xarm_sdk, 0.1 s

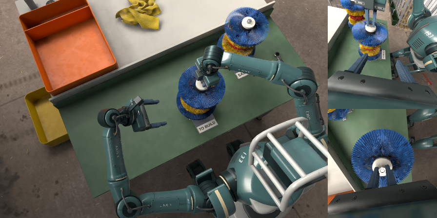R 457 41 299, 0 0 -100, -100 5 0, 18. L 406 268 341, -12 -81 -58, -99 14 0, 79. Base. Camera 152 371 1279, 26 -13 -96, -44 -90 0
right.set_servo_cartesian([456.6, 41.3, 298.9, -179.9, 0.2, -93.1])
right.set_gripper_position(141)
left.set_servo_cartesian([405.6, 267.5, 341.3, 179.6, -54.6, -97.7])
left.set_gripper_position(614)
base.move(0.0, 0.0, 0.0)

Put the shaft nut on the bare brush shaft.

right.set_servo_cartesian([456.6, 41.3, 297.8, -179.9, 0.2, -81.1])
right.set_gripper_position(218)
left.set_servo_cartesian([405.8, 267.1, 341.3, 179.6, -54.6, -97.7])
base.move(-0.1, -0.1, 0.0)
